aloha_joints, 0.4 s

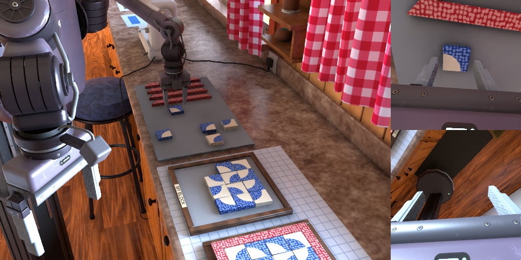R joints -22 140 24 102 -71 42 130, 468 -335 361, 0 0 -100, 0 -100 0, 110. L joints 80 125 -115 113 -57 -7 29, 151 539 50, 0 0 -100, 72 70 0, 60. Torso joints 911. Base. Camera 826 -625 762, -39 76 -53, 90 44 -2
[1.390, 2.177, -2.002, 1.969, -0.988, -0.118, 0.503, 0.54, -0.393, 2.444, 0.426, 1.772, -1.235, 0.739, 2.271, 1.00, 0.911, 0.000, 0.000, 0.000]

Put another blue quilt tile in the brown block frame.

[1.393, 2.148, -2.047, 1.945, -0.945, -0.125, 0.502, 0.54, -0.393, 2.444, 0.426, 1.772, -1.235, 0.739, 2.270, 1.00, 0.911, 0.000, 0.000, 0.000]
